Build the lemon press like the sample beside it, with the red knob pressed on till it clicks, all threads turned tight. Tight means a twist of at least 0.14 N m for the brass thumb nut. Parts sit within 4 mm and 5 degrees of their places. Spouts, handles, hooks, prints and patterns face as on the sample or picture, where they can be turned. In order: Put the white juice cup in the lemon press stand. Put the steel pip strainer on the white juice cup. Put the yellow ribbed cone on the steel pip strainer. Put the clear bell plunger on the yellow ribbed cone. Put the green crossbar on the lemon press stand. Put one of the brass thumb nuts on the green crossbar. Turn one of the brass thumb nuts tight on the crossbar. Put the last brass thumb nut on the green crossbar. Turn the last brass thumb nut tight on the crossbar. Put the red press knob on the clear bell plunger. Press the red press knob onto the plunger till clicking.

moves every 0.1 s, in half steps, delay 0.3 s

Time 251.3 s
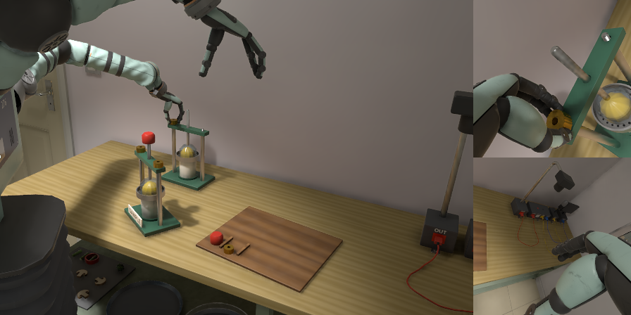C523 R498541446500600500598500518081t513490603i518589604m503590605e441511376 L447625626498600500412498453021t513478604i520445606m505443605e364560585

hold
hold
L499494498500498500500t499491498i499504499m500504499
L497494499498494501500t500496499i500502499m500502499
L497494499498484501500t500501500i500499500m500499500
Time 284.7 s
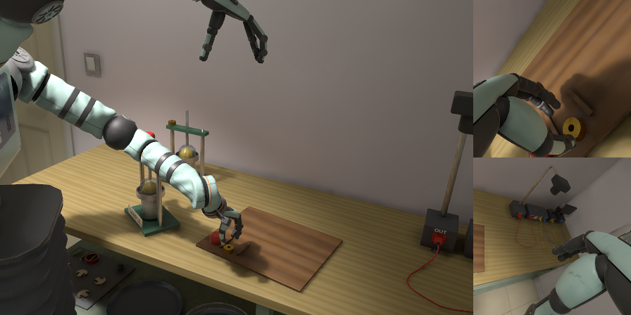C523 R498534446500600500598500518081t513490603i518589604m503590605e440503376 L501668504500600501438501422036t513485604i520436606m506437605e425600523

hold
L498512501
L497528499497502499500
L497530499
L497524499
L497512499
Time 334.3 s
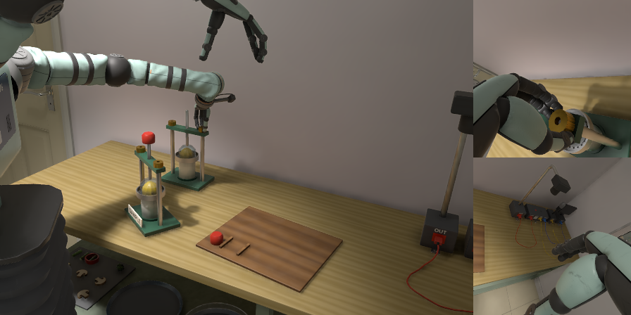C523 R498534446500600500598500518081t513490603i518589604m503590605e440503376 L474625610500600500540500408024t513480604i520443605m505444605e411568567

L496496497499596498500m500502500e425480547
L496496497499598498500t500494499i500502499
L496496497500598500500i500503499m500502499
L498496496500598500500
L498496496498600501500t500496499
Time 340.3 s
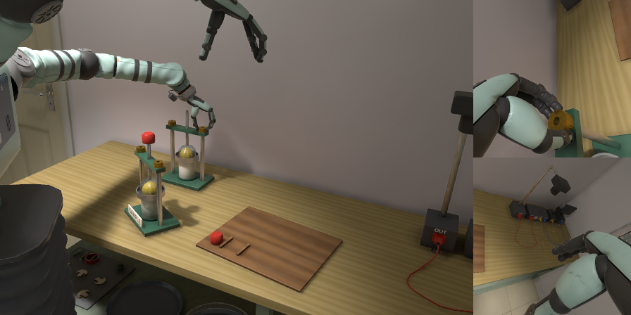C523 R498534446500600500598500518081t513490603i518589604m503590605e440503376 L474625610500600500400500495023t513479604i520443605m505444605e386568581

L499496498500498500500t499498500i500501500m500501500
L499494498500496500500t500499500i500499500m500499500
L499494498500494500500t500501500
L499494498500492500500t500501500i500498500m500498500
L498494496501488502500t500502500i500497500m500497500
L498494496500480500500t500502500m500497500
L498494496502462499500
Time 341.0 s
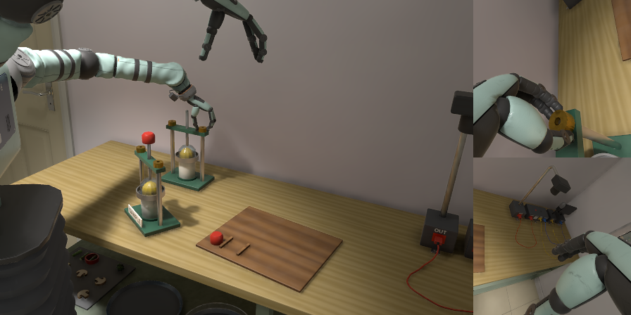C523 R498534446500600500598500518081t513490603i518589604m503590605e440503376 L474625610500600500400500492024t513480605i520443605m505443605e386567581

L498494496502448499500
L498494496500464500500m500499500
L498496496500488500500
Lt499500500i500499500
hold
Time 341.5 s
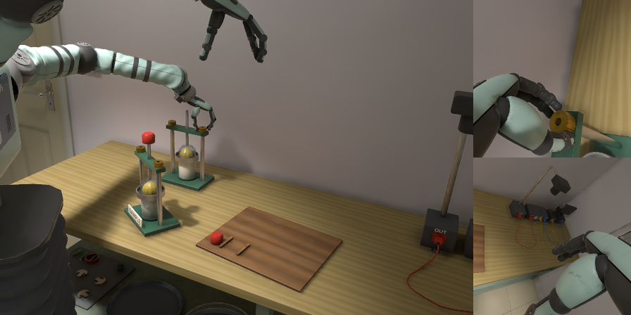C523 R498534446500600500598500518081t513490603i518589604m503590605e440503376 L475624610500600500406500465030t513482605i520440605m505440605e384563582

Lt499496500i500502500m500503500
Lt500494500i500504500m500505500
L497496495t500494500i500504500m500505500
L497496495499502498500t500499500i500504500m500505500
Li500504500m500504499
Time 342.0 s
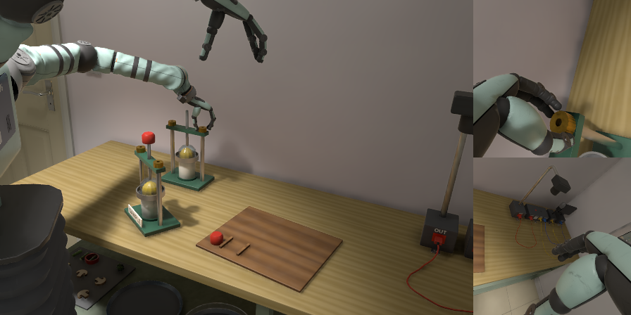C523 R498534446500600500598500518081t513490603i518589604m503590605e440503376 L475624610500600500408500460028t512481605i520440605m505441605e384562582

Lt501494499i500502500m500503499
L498498496t502481495i499506498m500507497
L498498496t504471489i498510496m499511495
L498500496500502500500t504469487i498512496m499513494
L500502496i498513496m499514494
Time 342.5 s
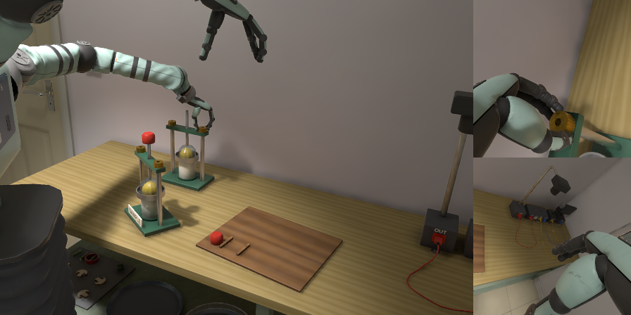C523 R498534446500600500598500518081t513490603i518589604m503590605e440503376 L474625610500600500408500460022t512480605i520444605m505445605e384562582

L501502497500502500500t504471488
L501502497500508500500
L499502498500516500500
L499502498500518500500
L499502498500518500500
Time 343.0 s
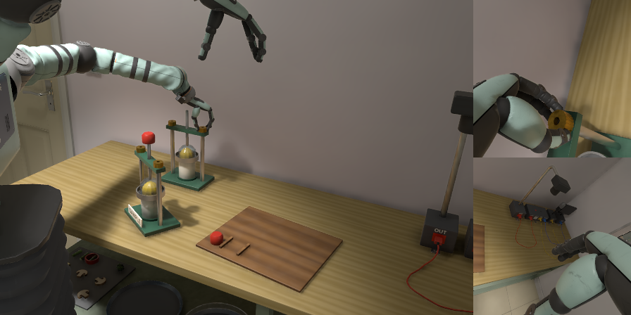C523 R498534446500600500598500518081t513490603i518589604m503590605e440503376 L474625610500600500407500463019t511477604i520445605m504445605e384563582

L500502500500518500500t503472489m501513495
L499502498501520502500
L501502497501520502500
L501504497500520500500t501474490m500512495
L499502498500520500500i499512496m500511495
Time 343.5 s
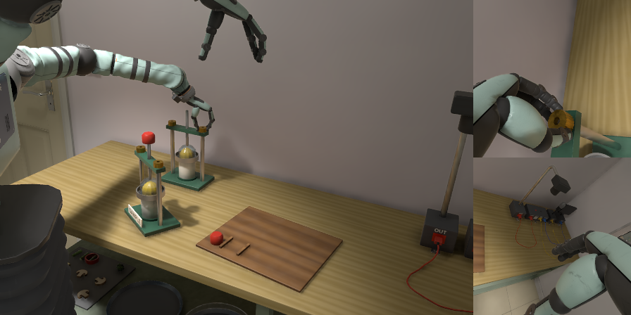C523 R498534446500600500598500518081t513490603i518589604m503590605e440504377 L474625610501600500403500477019t514477604i520445605m504446605e384565582

L499502498500520500500t500474490
L499502498500518500500t500475490
L499502498500518500500
L499502498500520500500
L499502498500518500500
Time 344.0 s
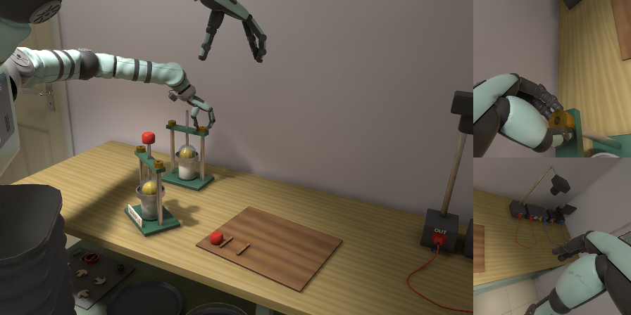C523 R498534446500600500598500518081t513490603i518589604m503590605e440504376 L474625610500600500400500497019t514477605i521445605m505446605e386568581

L498502496500512500500t499473489
hold
hold
hold
L499496498500500500500
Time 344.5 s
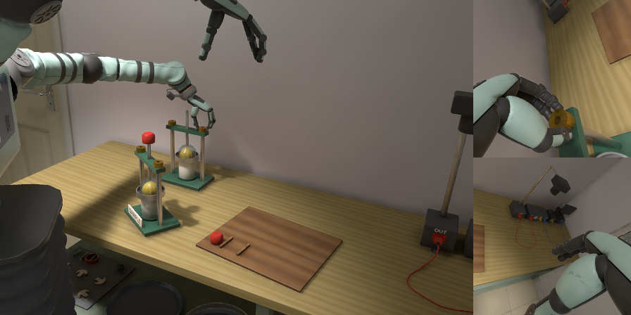C523 R498534446500600500598500518081t513490603i518589604m503590605e440503376 L474625610501600500401501510019t515477604i521445605m505446605e389570580

hold
Lt498472489i497513496m500512495
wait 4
Lt497472489
Lt497480493i499510497m500508497
Lt499494498i500503499m500502499
Lt501500500i500499500m500499500
Lt500501500i500498500m500498500
Lt500501500i499498500m500498500
Lt500502500i500498500m500497500
Lt499506500i500494500m500494500
Li500496500m500494500
Lt499503500
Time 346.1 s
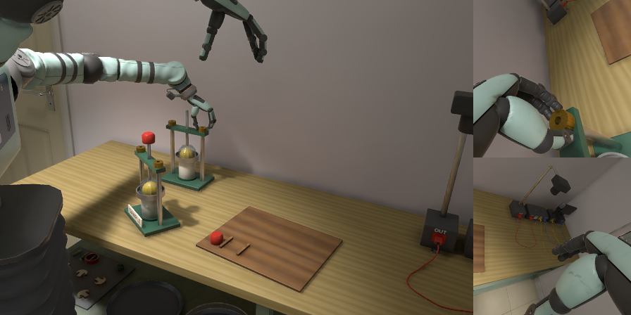C523 R498534446500600500598500518081t513490603i518589604m503590605e440503376 L474625610501600499401501511024t515480605i520442605m505444605e389570580

Lt499500500
hold
hold
L496496493501498502500t499499500
L497498490t500494499i500502500m500502500
L498498492501496502500t500498500i500501500m501501500
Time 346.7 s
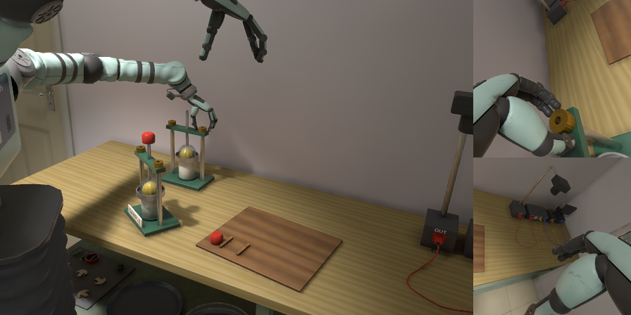C523 R498534446500600500598500518081t513490603i518589604m503590605e440503376 L474625610501600499401501511034t513484605i520438605m505438605e389570580

L498496496500492500500t500494499i500502500m500502500
L498494496502488499500t500501500i501500500m500500501
L496496497502476499500
L496496497500448500500t500503500
L498496496500422500500
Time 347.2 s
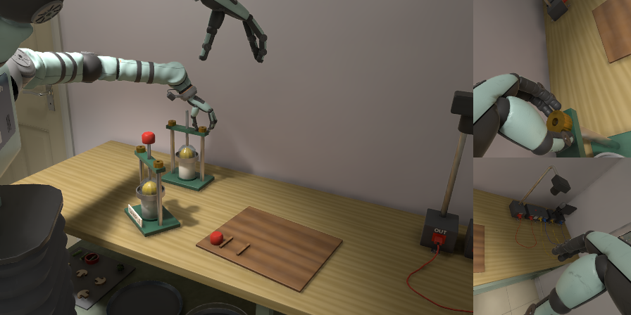C523 R498534446500600500598500518081t513490603i518589604m503590605e440503376 L474625610499600500400499506028t513480604i520439605m505439605e387569581

L498496496499440498500t500501500
L501494497499476498500i499500500
hold
hold
L497494499t500499500i500501500m500503499
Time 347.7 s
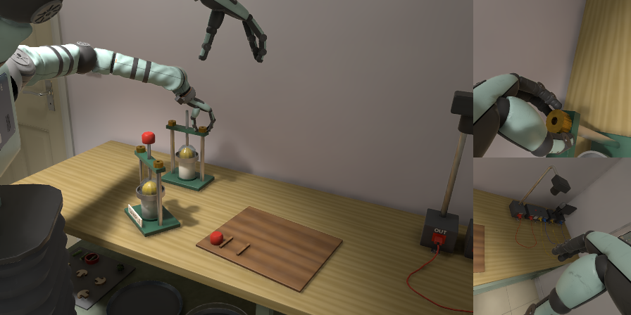C523 R498534446500600500598500518081t513490603i518589604m503590605e440503376 L474625610500600500408500461031t513483604i521439605m505439606e384563582

L497492499t500496500i500504500m500506499
Li500504500
L498494496t500496500i500504500m500505500
Lt500496500i500504500m500504500
Lt500501500i500504500m500499500
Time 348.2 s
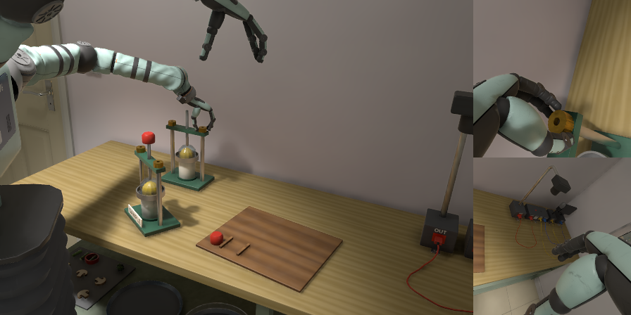C523 R498534446500600500598500518081t513490603i518589604m503590605e440503376 L474625610499600500408499460028t513482604i520440605m505441605e384563582

L498498496502502499500t500496499i500502500m500502499
L498500496t501484496i499506498m500508497
L496502497t502478493i499508497m500511496
L496502497500502500500
L499502498500508500500t502478493i499510497m500511496
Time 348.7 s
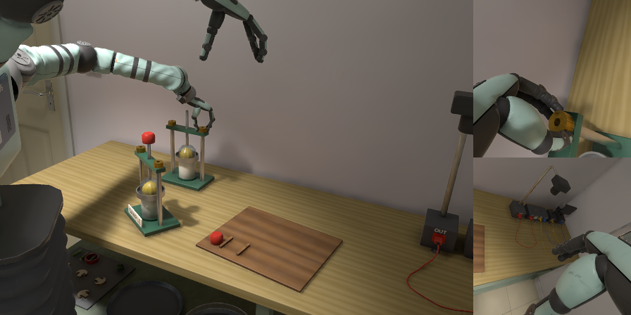C523 R498534446500600500598500518081t513490603i518589604m503590605e440503376 L474625610500600501408500461022t513479604i520445605m505445605e384563582

L499502498500514500500t502476492i498511497m499513495
L499502498498516501500t502474490i498513496m499514494
L499502498498518501500t502472489
L499502498500518500500
L498502496500518500500
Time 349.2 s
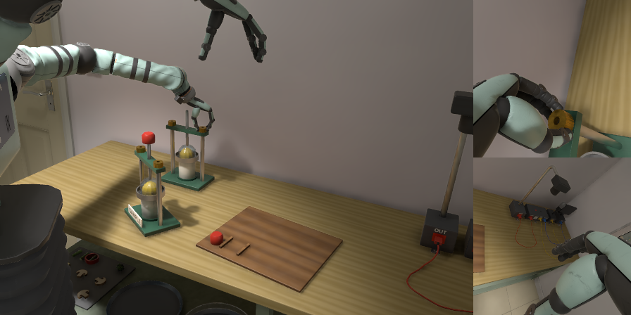C523 R498534446500600500598500518081t513490603i518589604m503590605e440503376 L474625610500600500405500469019t514477604i520445605m504446605e384564582

L498502496500518500500
L498502496500518500500t499473489
L498502496501518502500
L498502496501520502500
L499502498500520500500t497473489
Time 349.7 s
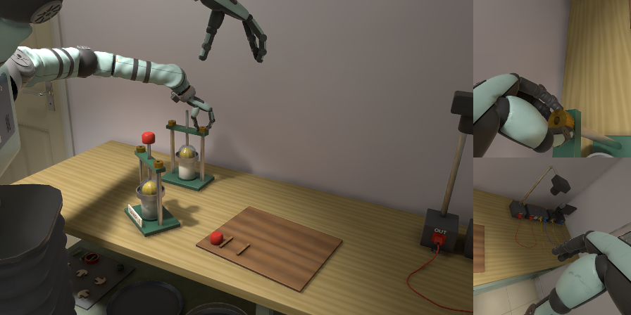C523 R498534446500600500598500518081t513490603i518589604m503590605e440503376 L474625610500600500401500485019t517477604i520445605m504446605e385567582

L498502496500518500500
hold
L498502496500504500500t495473489i498514495
hold
hold
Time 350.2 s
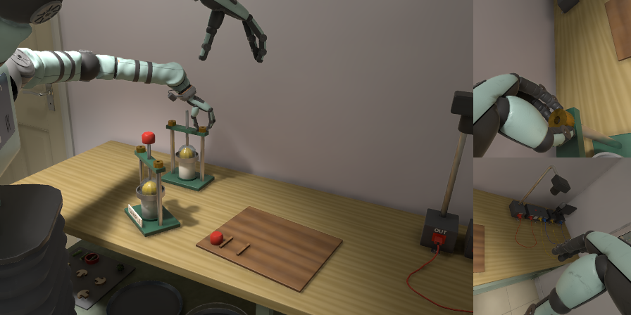C523 R498534446500600500598500518081t513490603i518589604m503590605e440503376 L474625610500600500400500499018t517477604i520445605m504447605e386569581

L499496498500500500500
Lt494473489m501512495
hold
hold
L499496498500500500500t493473488
hold
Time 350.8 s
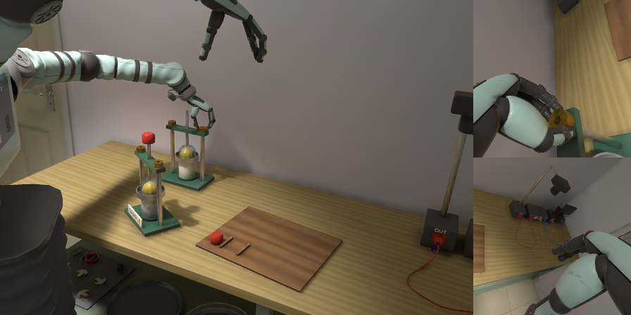C523 R498534446500600500598500518081t513490603i518589604m503590605e440503376 L474625610500600500400500499019t517477604i520445605m504447605e386569581

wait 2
Lt495474490i498513496
Lt496487496i499506498m500506498
Lt500501500i500499500m500499500
hold
Lt499501500i500499500m500498500
Lt499501500i500498500m500498500
Lt499502500i500497500m500496500
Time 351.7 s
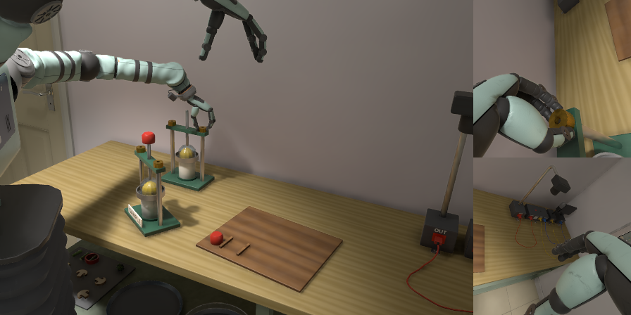C523 R498534446500600500598500518081t513490603i518589604m503590605e440503376 L474625610500600500400500499022t517479604i520443605m504446605e386569581

Lt498505500i500494500m500493500
Lt496505500i500496500m501494500
Lt497502500
hold
hold
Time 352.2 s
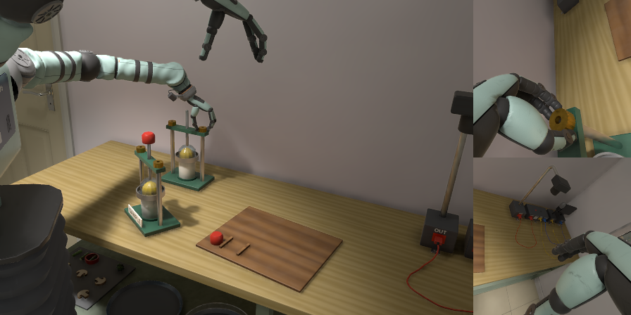C523 R498534446500600500598500518081t513490603i518589604m503590605e440503376 L474625611500600500400500499029t516482604i520440605m504441605e386569581

L498476496500502500500t499503500i500497500m500497500
L503458494t500507500i500492500m500492500
L522454481500490500500i500493500m500493500
L544458467500476500500t500505500
L552472440500468500500
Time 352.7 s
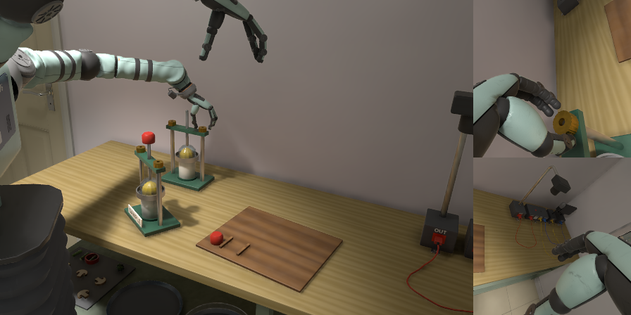C523 R498534446500600500598500518081t513490603i518589604m503590605e440503376 L475622610500600500400500500037t513485604i520436605m505436605e386568581

L552488415500466500500
L543502402502464499500
L535512397500464500500
L528518396499466498500
L524524396499468498500
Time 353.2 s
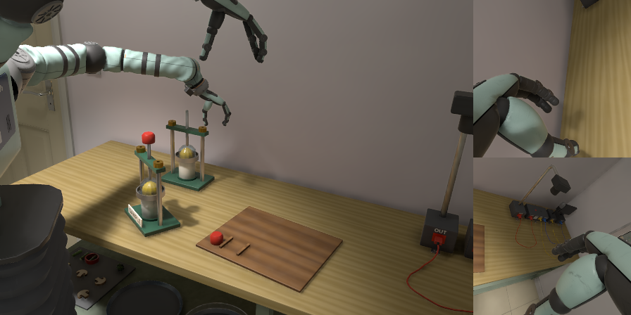C523 R498534446500600500598500518081t513490603i518589604m503590605e440503376 L488616593500600501404500471049t513491604i520430605m505430605e393562579

L522528397500468500500
L518532399500468500500
L513536398500468500500
L511540399500468500500e560526452
L508544400500470500500
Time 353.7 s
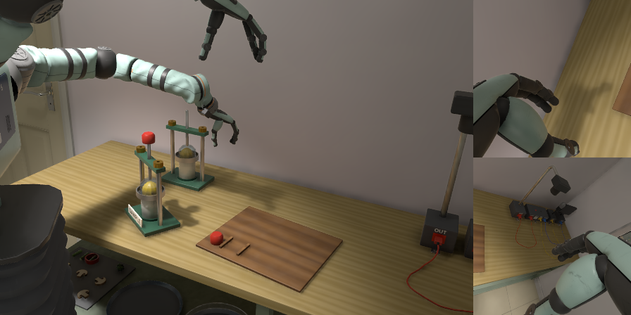C523 R498534446500600500598500518081t513490603i518589604m503590605e440503376 L495624565500600501417500444049t513491604i520430605m505430605e405566572

L504546402499470498500
L501550404499470498500
L496556409498470501500
L492560413498470501500
L486566419500472500500
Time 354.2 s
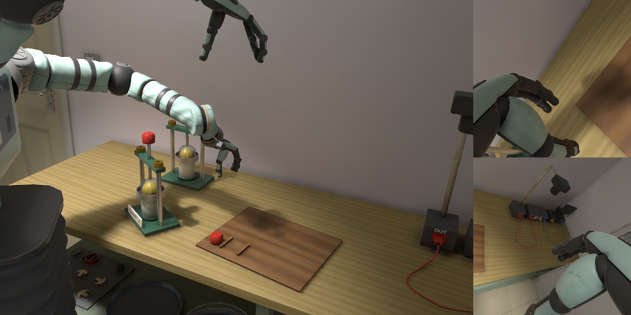C523 R498534446500600500598500518081t513490603i518589604m503590605e440503376 L498638538500600501437501422049t513491604i520430605m505430605e420576557

L477572428502474499500
L470576441500476500500
L470564462500480500500
L473546480499486498500
L483524493
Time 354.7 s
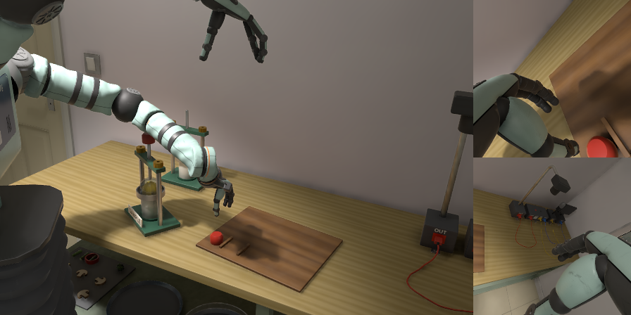C523 R498534446500600500598500518081t513490603i518589604m503590605e440503376 L493658518499600500459500409049t513491604i520430605m505430605e427589538

hold
L498498501500500500500
hold
hold
hold
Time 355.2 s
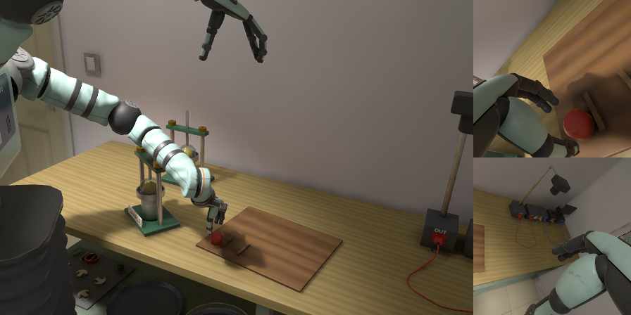C523 R498534446500600500598500518081t513490603i518589604m503590605e440503376 L490665515500600500465500406049t513491604i520430605m505430605e426594535

hold
L496496502
L497496504e504492498
hold
hold
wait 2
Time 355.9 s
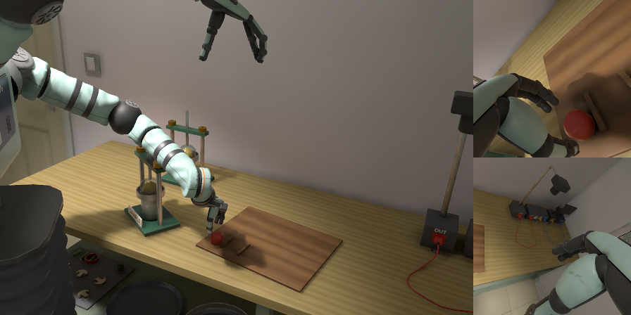C523 R498534446500600500598500518081t513490603i518589604m503590605e440503376 L490664515500600500465500406049t513491604i520430605m505430605e426592535

L504514503500498500500
L509532504
L507538501
L502532499
L497518499
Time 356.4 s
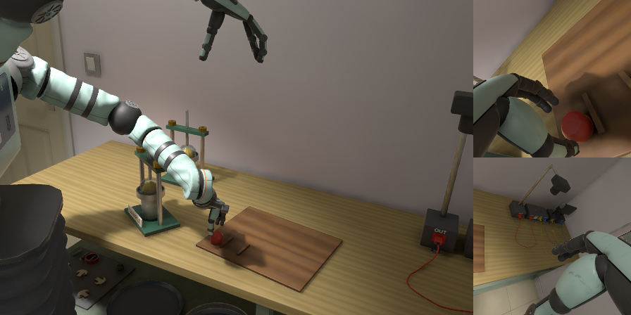C523 R498534446500600500598500518081t513490603i518589604m503590605e440503376 L491667516499600500466500406049t513491604i520430605m505430605e426593534

hold
hold
hold
Lt500494500i500505500m500505500
hold
Lt500494500i500505500m500505500
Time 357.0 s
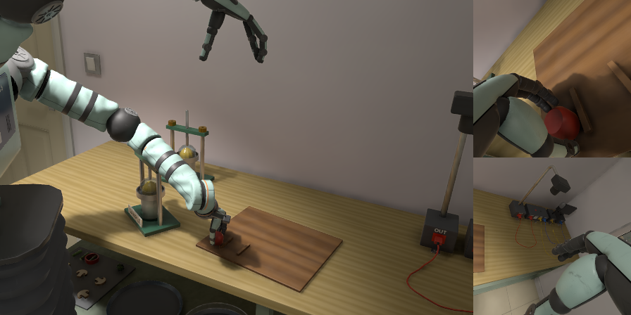C523 R498534446500600500598500518081t513490603i518589604m503590605e440503376 L492673516500600500466500406049t513491604i520430605m505430605e426596528

Lt500495500i500505500m500505500
Li500505500m500505500
Lt500496500i500505500m500505500
Lt500501500i500501500m500501500
Lt500492499i500503500m500503499
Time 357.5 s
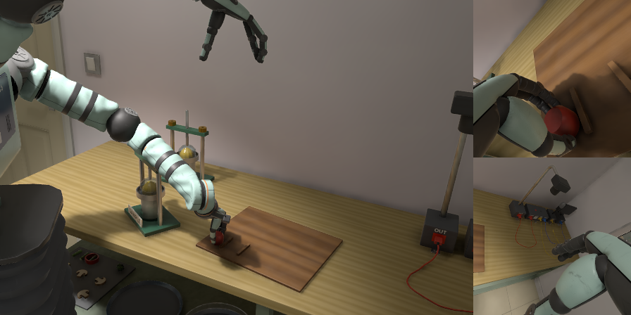C523 R498534446500600500598500518081t513490603i518589604m503590605e440503376 L492673516500600500466500406035t513485605i520437605m505437605e426596528

Lt501483496i499506498m500506497
Lt502477494i499510498m500509497
Lm500510497
Lt502479494i499511498m500511497
hold
hold
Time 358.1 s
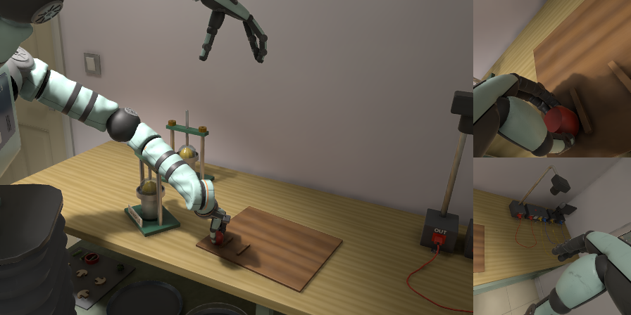C523 R498534446500600500598500518081t513490603i518589604m503590605e440503376 L492673516500600500466500406031t513482604i520439605m505438605e426596528

hold
L507480505
L520464512
L537452530
L549442549500502500500
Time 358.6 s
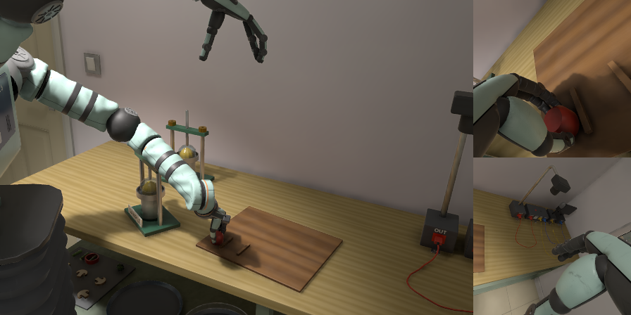C523 R498534446500600500598500518081t513490603i518589604m503590605e440503376 L493672516500600500466500406030t513482604i521439605m506439605e427596529

L543434563500504500500
L533430573
L520430580499504498500
L511430583e494458556
L503430585502504499500e490454558
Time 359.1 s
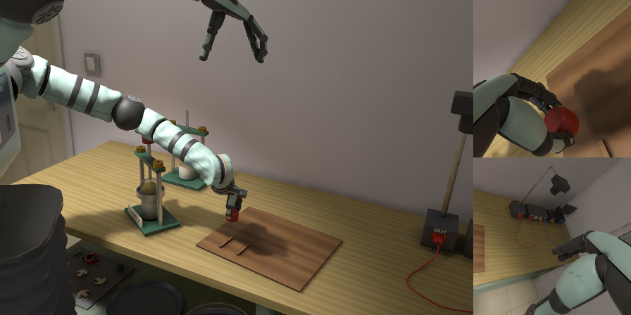C523 R498534446500600500598500518081t513490603i518589604m503590605e440503376 L504657530499600500464500407030t513482604i521439605m506439605e429587534

L496430586e485460556
L492432586500502500500
L486434585500504500500
L482434585500504500500
L478436585
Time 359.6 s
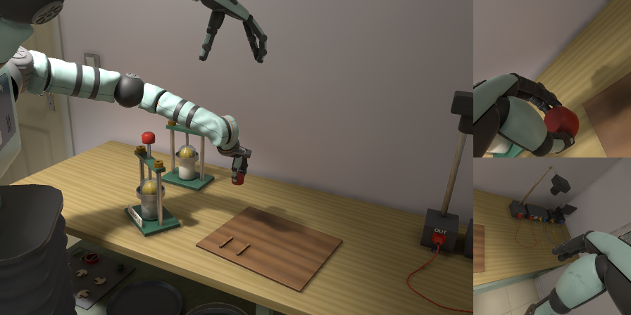C523 R498534446500600500598500518081t513490603i518589604m503590605e440503376 L505638554500600500461500408030t513482604i521439605m506439605e425576551

L475436584500502500500
L470438584500504500500
L466438584500504500500
L462440582500504500500
L460442581e461464533
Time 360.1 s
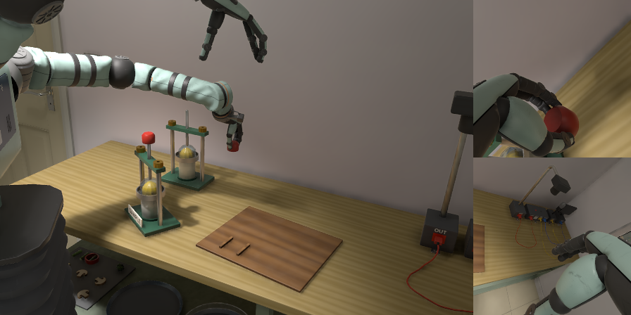C523 R498534446500600500598500518081t513490603i518589604m503590605e440503376 L500623575500600500459500409030t513482604i521439605m506439605e417569562

L456442578500502500500
L450444577502504499500
L442448574503504501500
L433452570501504502500
L428454564500504500500
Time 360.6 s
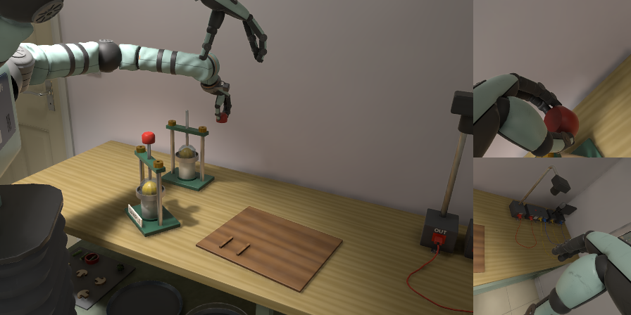C523 R498534446500600500598500518081t513490603i518589604m503590605e440503376 L488606601500600500455500411030t513482604i521439605m506439605e402558575

L416466550500504500500
L410478535
L421490513500502500500
L441500496
L468502492
